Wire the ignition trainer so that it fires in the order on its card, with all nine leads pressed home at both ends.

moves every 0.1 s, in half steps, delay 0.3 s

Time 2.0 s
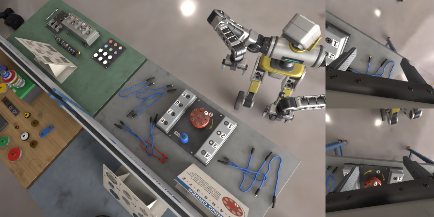C567 R555812426500600500593500464110e532771493 L606825353500600500593500464110e677780363

hold
R500494500 L500494500
R500480500e500482500 L500480500e500482500
R500464500e500464500 L500464500e500464500
R500454500e500456500 L500454500e500456500
R500452500e502456500 L500452500e498456502
R500456500e502458500 L500456500e500458502
R500466500e500462500 L500466500e500464500
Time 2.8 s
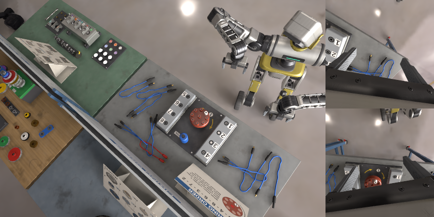C567 R555806426500600500593500464110e533766493 L606819353500600500593500464110e677776364

R500480500e496472501 L500480500e501472496
hold
hold
hold
hold
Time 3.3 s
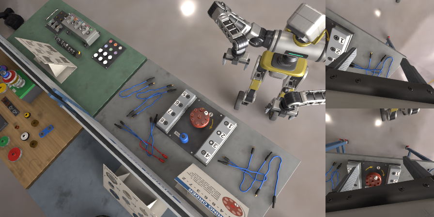C567 R555796426500600500593500464110e533756493 L606810354500600500593500464110e677766363

hold
R502500500500502498500
R506508497499506490500
R515520492498514476500
R524530486498524458500e481540505
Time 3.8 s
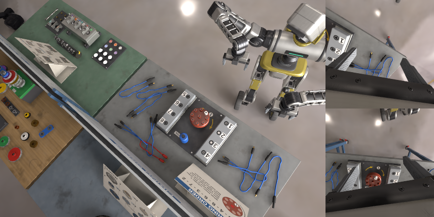C567 R555797426500600500593500463110e532756493 L606810353500600500593500464110e677766363

R535536479500536443500e475556506
R546534471503544429500e470572504
R553530462510550418500e470586503
R554522453517554412500e474596500
R549516448526556407500e480604499
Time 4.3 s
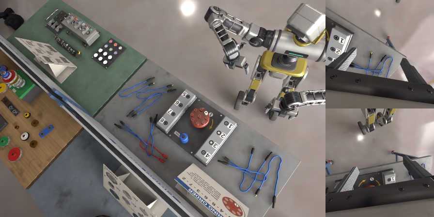C567 R562804422536593495576467443110e528764494 L606810354500600500593500464110e677766363

R540510443534552406500e487604492
R533508440539544411500e492598487 L500500500
R524512442542538419500e500592488
R516510447542530429500e504576489
R514514457536522444500e507558491
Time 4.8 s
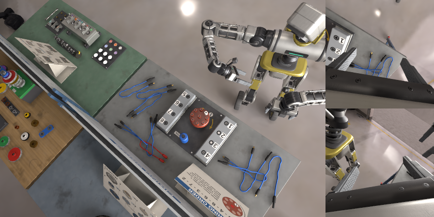C567 R575809408590538477497453412110e522791493 L606810354500600500593500464110e677765363

R509512468526514460500e507544491
R505510481516508475500
R501504492509504491500
R500500498502500498500
hold
